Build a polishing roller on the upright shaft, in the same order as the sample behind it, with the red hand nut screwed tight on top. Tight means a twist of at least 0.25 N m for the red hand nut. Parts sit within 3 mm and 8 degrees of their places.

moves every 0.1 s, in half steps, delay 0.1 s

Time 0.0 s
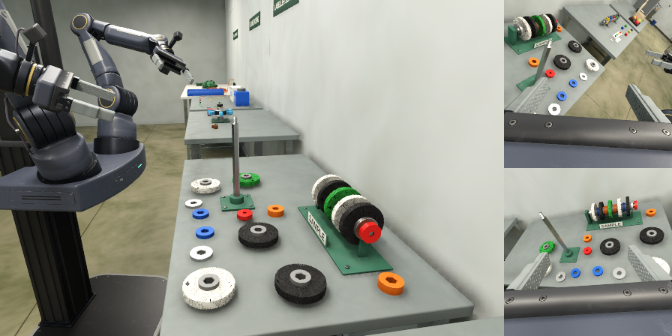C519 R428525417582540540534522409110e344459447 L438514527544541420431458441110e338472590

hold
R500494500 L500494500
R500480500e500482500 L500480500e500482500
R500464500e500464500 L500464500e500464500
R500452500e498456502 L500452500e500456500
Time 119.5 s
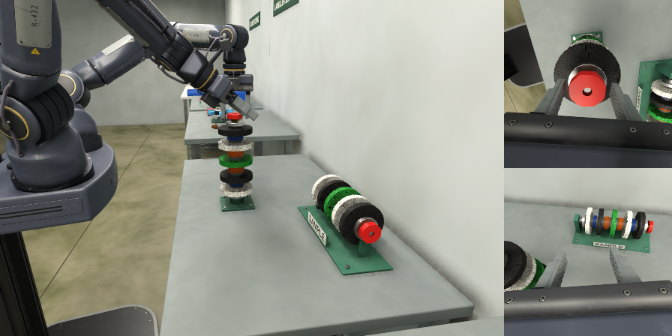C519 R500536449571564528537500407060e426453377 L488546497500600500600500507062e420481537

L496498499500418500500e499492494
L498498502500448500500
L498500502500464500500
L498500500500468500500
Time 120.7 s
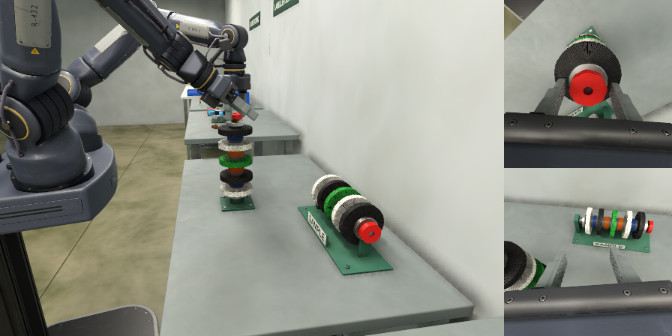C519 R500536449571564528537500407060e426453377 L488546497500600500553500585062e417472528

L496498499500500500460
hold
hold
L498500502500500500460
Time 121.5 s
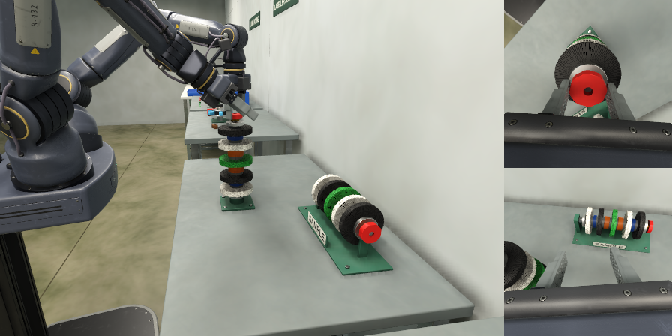C519 R500536449571564528537500407060e426453377 L488546497500600500564500577049e417472529

L498500502500614500500
L498500502500612500500
L500500502500614500500
L500500502500610500500
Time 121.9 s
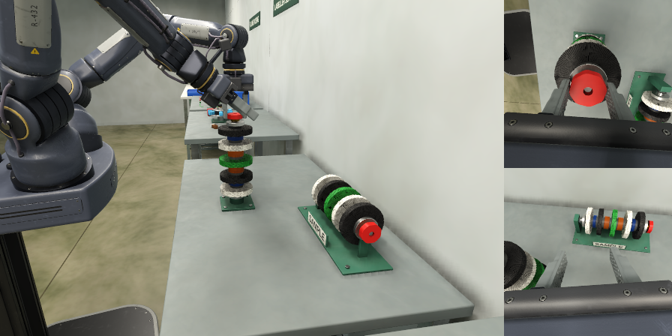C519 R500536449571564528537500407060e426453377 L487546497500600500600500505049e419476533

L500500502500614500500
L500500502500614500500
L500500502500614500500
L500500502500612500500
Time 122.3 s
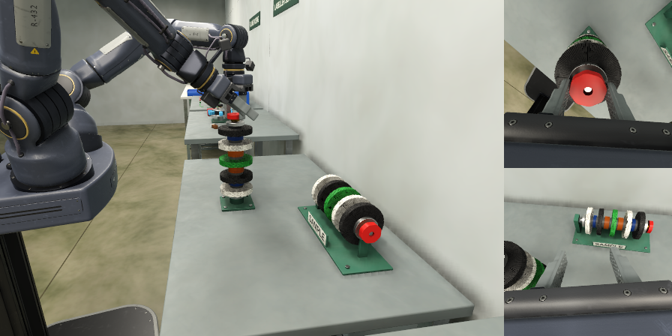C519 R500536449571564528537500407060e426453377 L487546497500600500571500430049e420479536

L502500500500610500500
L502500500500610500500
L502500500500610498500
L502500500500612498500
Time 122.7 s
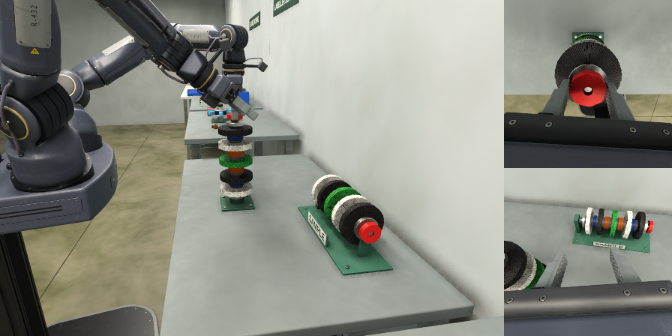C519 R500536449571564528537500407060e426453377 L487546497499600500496500400049e421483538

L502500500498610500500
L500500500498612500500e509526511
L500500498498614498500
L500500498498616498500
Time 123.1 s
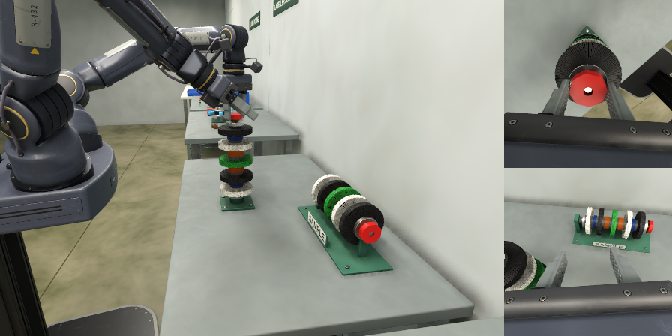C519 R500536449571564528537500407060e426453377 L487546497499600500424500435049e422488540

L500500498498614500500
L500500498500614500500
L500500498500612500500
L500500498500612500500
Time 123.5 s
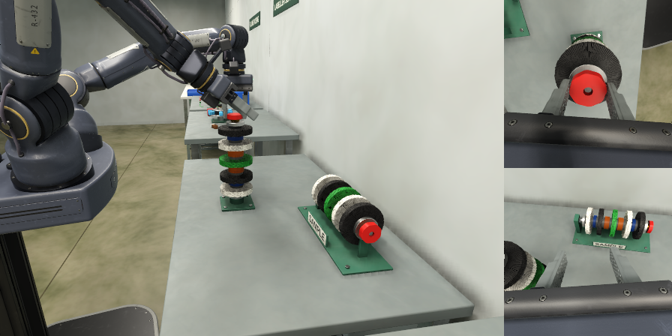C519 R500536449571564528537500407060e426453377 L487546497500600500401500515049e423491542

L498500498500610500500
L498500498500612500500
L498500500500612500500e507522505
L498500500500612500500
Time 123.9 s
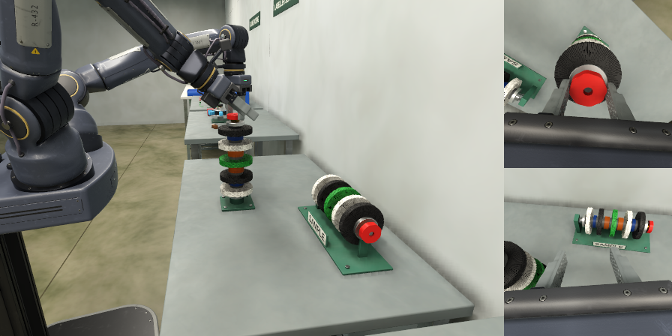C519 R500536449571564528537500407060e426453377 L488546497500600500444500583049e424494543

L498500500500608500500
L498500500500582500500
L498500500500554500500
L498500500500538500500
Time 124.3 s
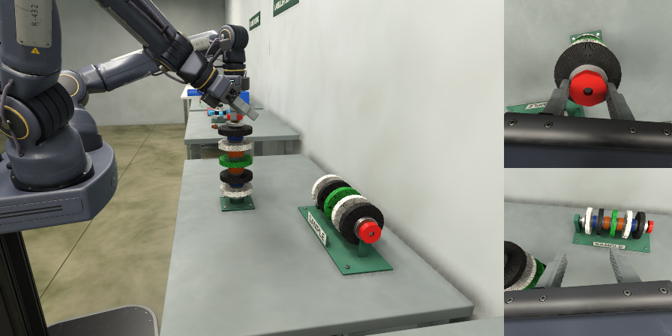C519 R500536449571564528537500407060e426453377 L488546497500600500510500600049e425498544

L498500500500536500500
L498500500500538500500e506518501
L498500500500536500500e520562501
L498500502500522500500e520568501
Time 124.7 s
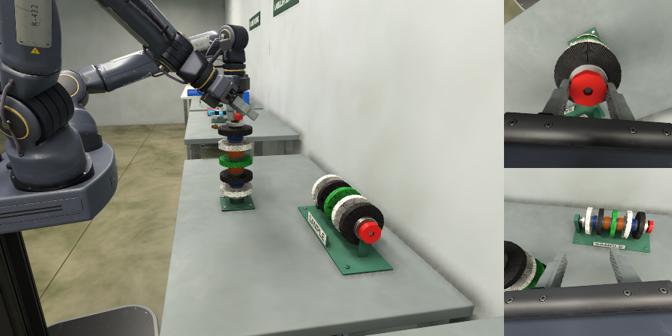C519 R500536449571564528537500407060e426453377 L488546497500600500543500590049e426499544

hold
hold
hold
L498500502500500500513
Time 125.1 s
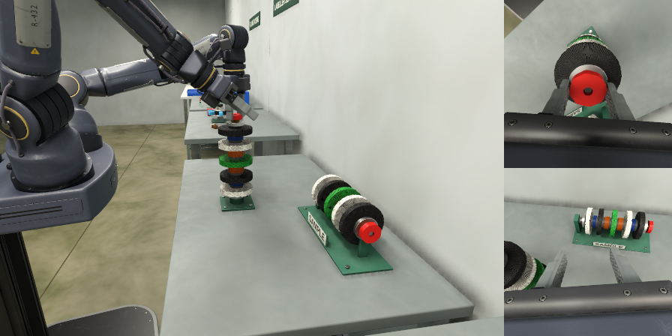C519 R500536449571564528537500407060e426453377 L488546497500600500552500586049e428508544

hold
hold
hold
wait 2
L498498498500494500500
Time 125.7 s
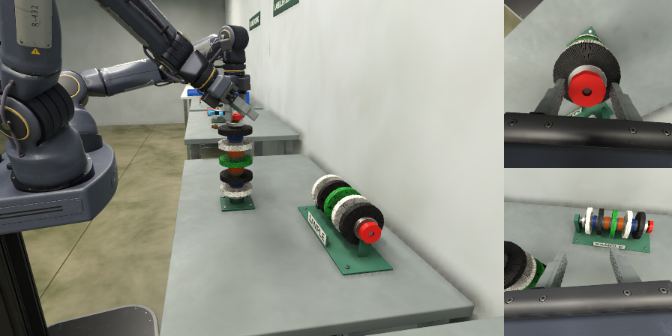C519 R500536449571564528537500407060e426453377 L488546497500600500551500586062e428508544

L498498498500460500500e494478499
L498498500500418500500
L496496499500396500500e492470499
L496498499498392500500e490466499
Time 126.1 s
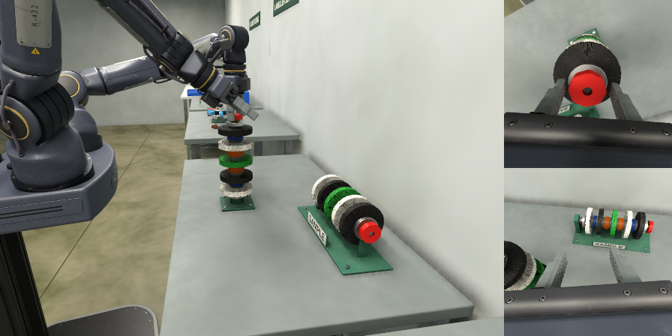C519 R500536449571564528537500407060e426453377 L488546497500600501523500597062e427504544

L498498500500394500500
L498498500500392500500
L498498500500390500500
L498498502500392500500
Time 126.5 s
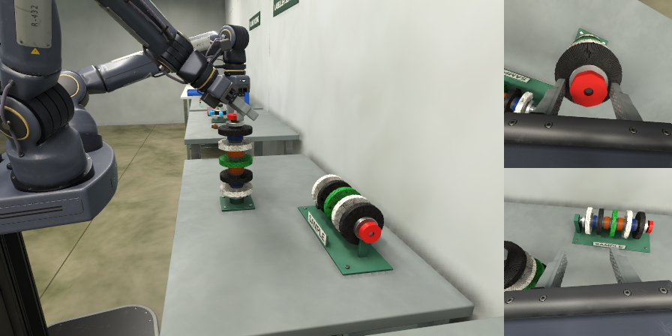C519 R500536449571564528537500407060e426453377 L488546497500600500445500584062e426499543

L498498502500392498500e498492500
L498498500500394498500
L498500500500390500500
L498498500500390500500
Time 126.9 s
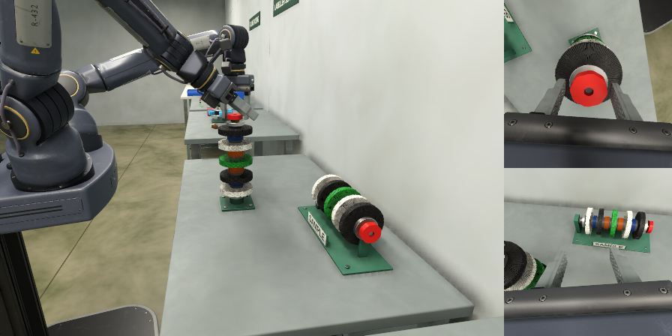C519 R500536449571564528537500407060e426453377 L488546497500600500404500529062e425496543

L496498499500390500500
L496498499500392500500
L498498500500390500500e497490496
L498498500500392498500
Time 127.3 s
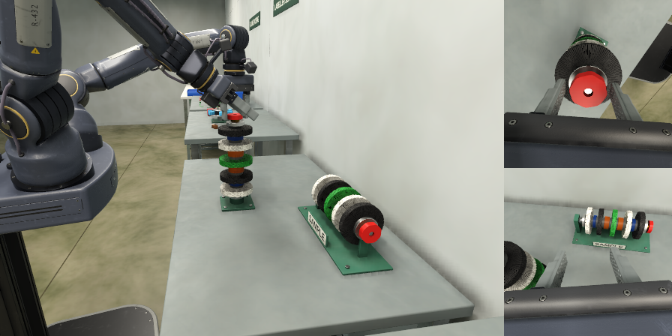C519 R500536449571564528537500407060e426453377 L488546497499600500419500442062e424492542

L498500500500392498500
L498498500500392500500
L498498500500392500500
L498498502500394500500
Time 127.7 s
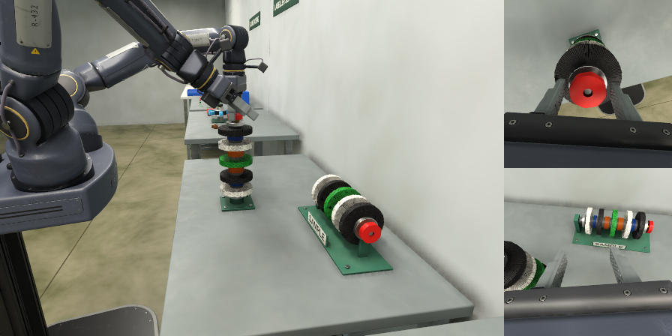C519 R500536449571564528537500407060e426453377 L488546497500600500477500403062e423489541

L496498501500392500500e497488496
L498498500500390500500
L498500500500392500500
L498498500500392500500
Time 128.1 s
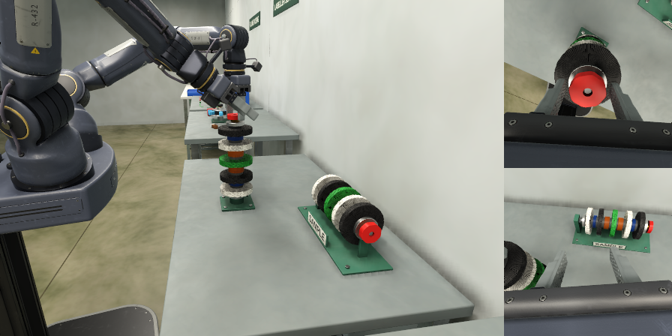C519 R500536449571564528537500407060e426453377 L488546497500600500554500416062e422485540

L498498502500392500500
L498498500500392500500
L498498500500392500500
L496498499500392500500e495486489
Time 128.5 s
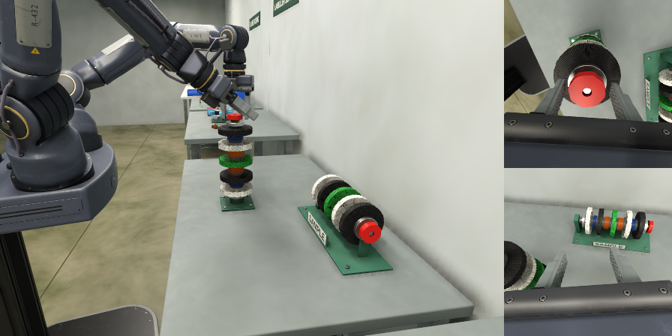C519 R500536449571564528537500407060e426453377 L488546497500600500600500491062e420481537

L496498499500392500500
L498500502500398500500
L498498502500432500500
L498498500500474500500
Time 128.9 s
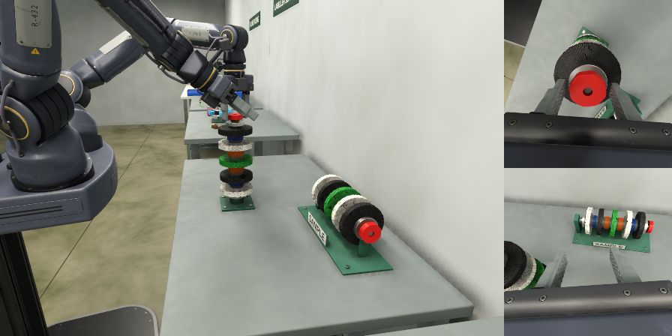C519 R500536449571564528537500407060e426453377 L488546497500600500576500565062e419477534

hold
L498498500500500500460
L498498500500502500460
L498500500500502500460
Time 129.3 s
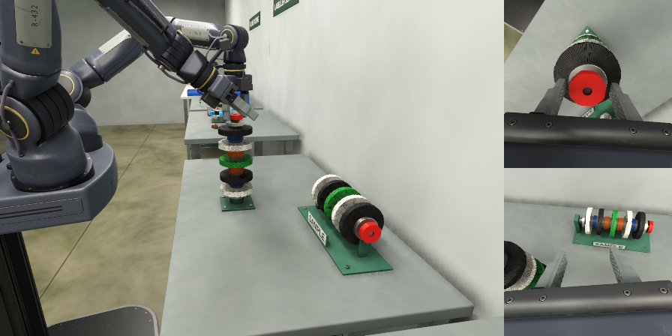C519 R500536449571564528537500407060e426453377 L488546497500600500568500574062e419477534

hold
L496498501500500500460
L498498502500500498490
L498498502500504498490
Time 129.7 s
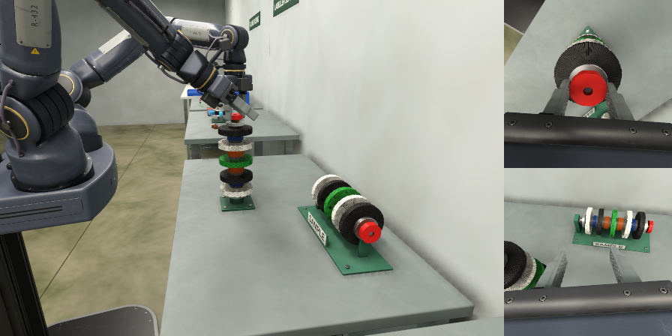C519 R500536449571564528537500407060e426453377 L488546497500600500568500573048e419477534

L498498502500540500490
L498498502500580500500
L498498502500600498500
L498498502500604498500
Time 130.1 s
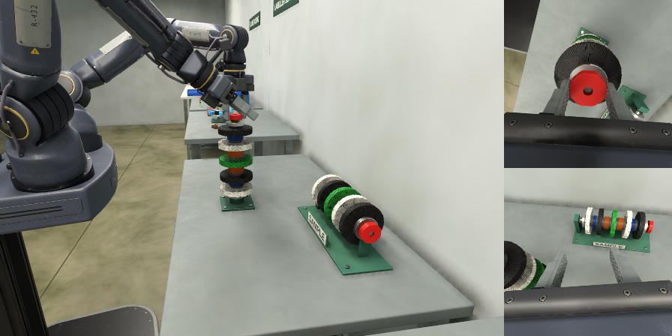C519 R500536449571564528537500407060e426453377 L488546497500600500587500550048e419478535

L500498502500606498500e508524515
L500498502500604498500
L500498502500606498500
L500498502500606498500
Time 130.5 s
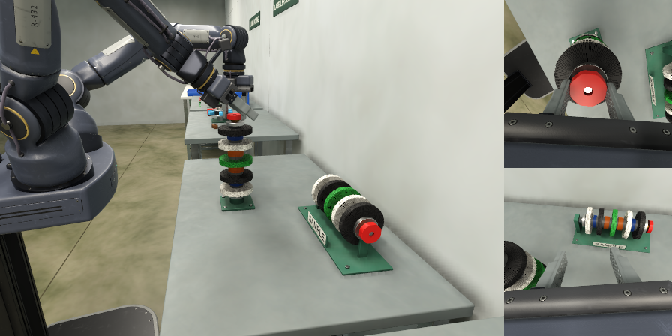C519 R500536449571564528537500407060e426453377 L487546497500600500593501464048e421483538

L502498502500606498500
L502498502498608500500
L502498502498606500500
L502498502498606498500
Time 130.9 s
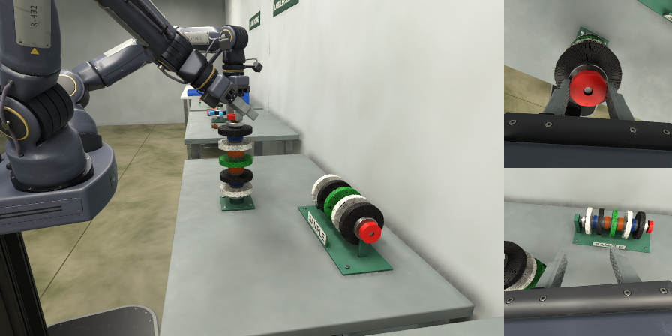C519 R500536449571564528537500407060e426453377 L487546497499600500541501409048e422486540

L502498500498608498500e507524511
L502498500498606498500
L502498500498604498500
L502498500498606498500
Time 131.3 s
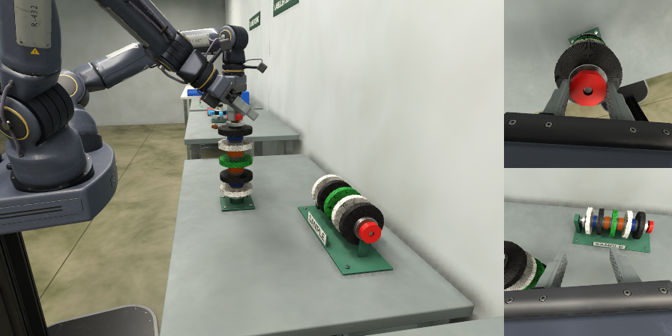C519 R500536449571564528537500407060e426453377 L487546497499600501472501404048e423490541

L502498498498608500500
L502498498498608500500
L502498498498606500500
L500498498498604500500
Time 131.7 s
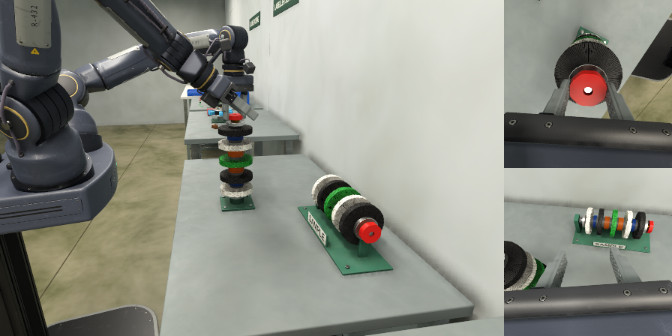C519 R500536449571564528537500407060e426453377 L487546498500600501408500461048e424493542

L500498498498606500500e507522505
L500498498498608502500
L498498498498606502500
L498498498500604502500
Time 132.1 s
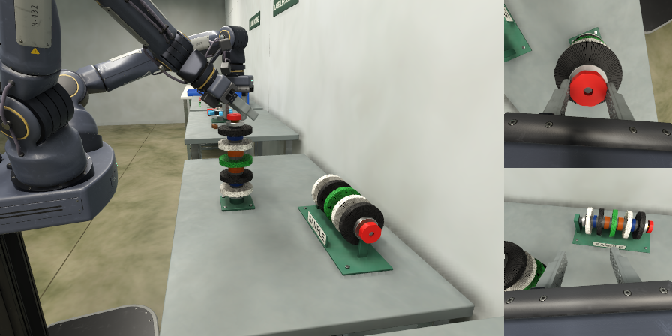C519 R500536449571564528537500407060e426453377 L488547498500600500408500538048e425497544

L498498498500608500500
L498498498500606502500
L498498498500608502500
L498498500500608500500e508518499
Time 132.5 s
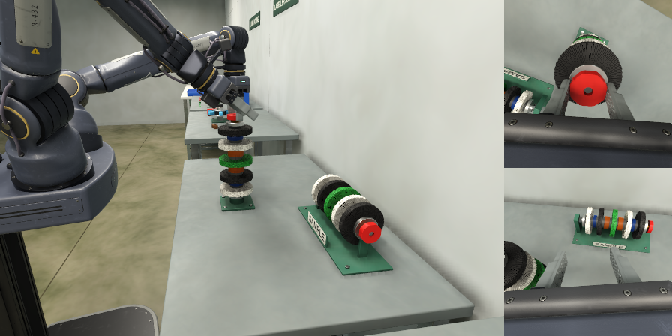C519 R500536449571564528537500407060e426453377 L488547497500600500462500593048e426499544

L496498499500606500500
L496498499500604500500
L496498499500570500500
hold
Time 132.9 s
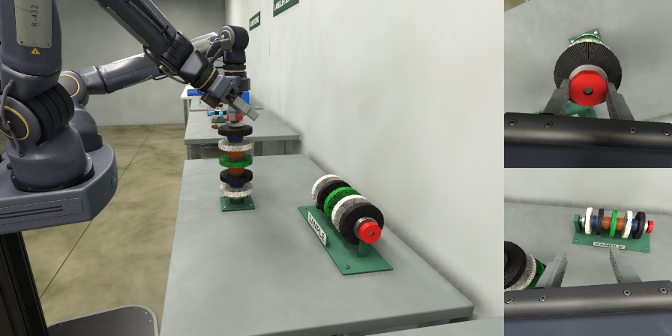C519 R500536449571564528537500407060e426453377 L488547497500600500533500594048e426502544

L498498502500510500500
hold
hold
L498498502500502500522
L498494502500500500500
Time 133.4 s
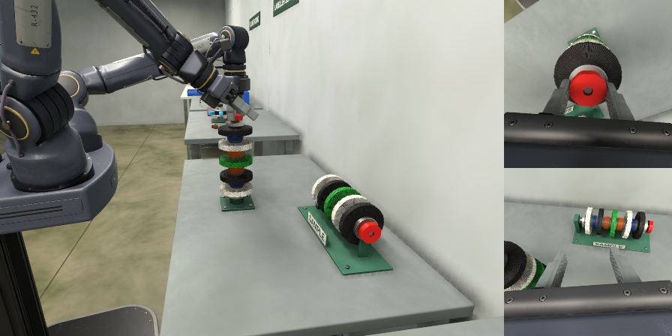C519 R500536449571564528537500407060e426453377 L488547497500600500538500593048e427502544

L496476501
L488454502
L468442512497500492500
L447444521492500483500
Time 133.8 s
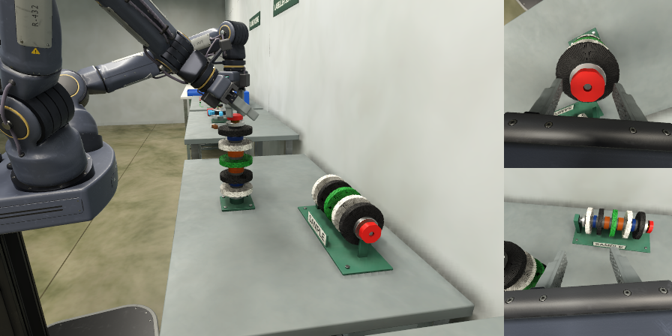C519 R500536449571564528537500407060e426453377 L487542497500600500537500593070e426499544

L427460531489500476500e422490587
L417478535489500474500
L414486537489500474500
L419488534489500476500
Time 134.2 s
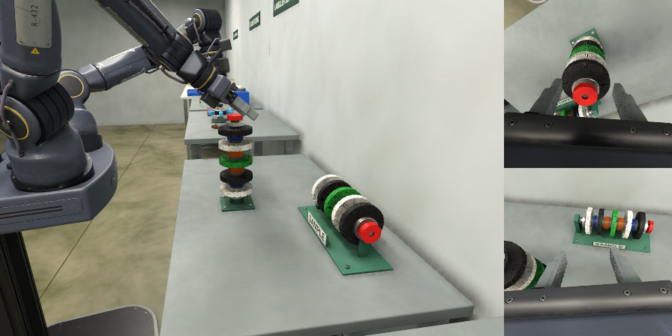C519 R500536449571564528537500407060e426453377 L473533504516598494537500593070e410496560

L432490527490500481500
L451492518494500487500
L475496509
L492498501498500500500
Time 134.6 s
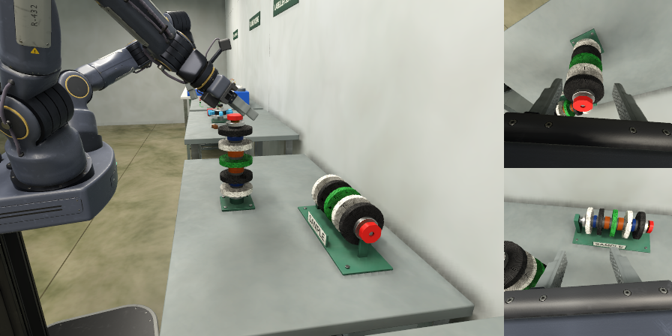C519 R500536449571564528537500407060e426453377 L459531510530594487537500593070e391497573

hold
hold
L498500500
hold
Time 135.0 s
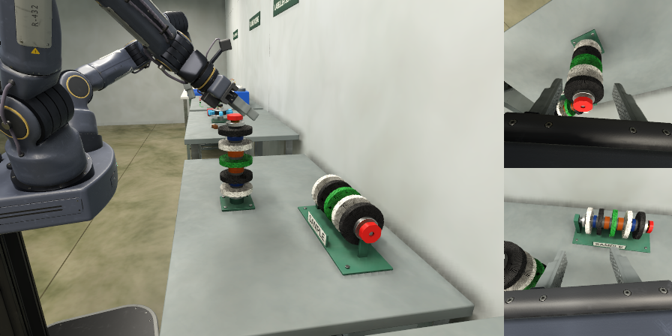C519 R500536449571564528537500407060e426453377 L458531510531594486537501593070e390497574

hold
hold
hold
hold
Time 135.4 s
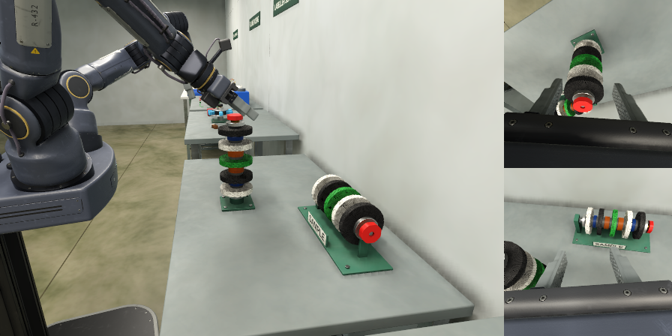C519 R500536449571564528537500407060e426453377 L458531510531594486537501593070e390497574

hold
hold
hold
hold
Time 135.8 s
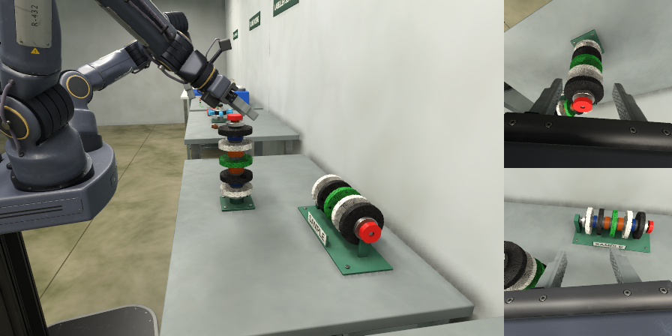C519 R500536449571564528537500407060e426453377 L458531510530594486537501593070e390497574

done
